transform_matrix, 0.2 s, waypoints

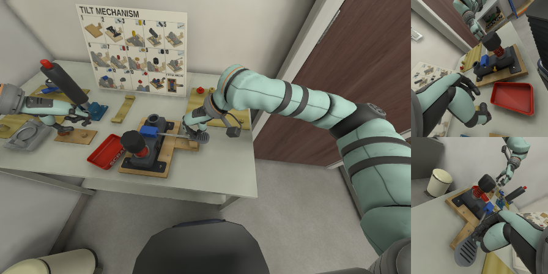R 449 -10 81, 0 0 -100, 22 98 0, 0, tips 13 37 102, 19 41 103, 4 42 103. L 480 319 110, 0 0 -100, -39 92 0, 10, tips 14 -23 90, 15 -56 91, 5 -36 62. Base. Head -6 42. Camera 213 -8 440, 53 -8 -85, -10 -99 3
right matrix: -0.975 0.221 0.000 0.449 0.221 0.975 -0.002 -0.010 -0.001 -0.002 -1.000 0.081; gripper: 0.000; thumb: 0.013 0.037 0.102; index: 0.019 0.041 0.103; middle: 0.004 0.042 0.103
left matrix: -0.921 -0.389 0.003 0.480 -0.389 0.921 0.004 0.319 -0.004 0.003 -1.000 0.110; gripper: 0.010; thumb: 0.014 -0.023 0.090; index: 0.015 -0.056 0.091; middle: 0.005 -0.036 0.062
base: 0.000 0.000 0.000
head: -0.106 0.733

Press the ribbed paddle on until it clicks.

right matrix: -0.975 0.221 -0.001 0.451 0.221 0.975 -0.006 -0.011 -0.001 -0.006 -1.000 0.081; thumb: 0.015 0.045 0.099; index: 0.018 0.039 0.103; middle: 0.005 0.039 0.101
left matrix: -0.921 -0.389 0.002 0.481 -0.389 0.921 0.004 0.319 -0.003 0.003 -1.000 0.110; thumb: 0.015 -0.022 0.090
head: -0.105 0.733
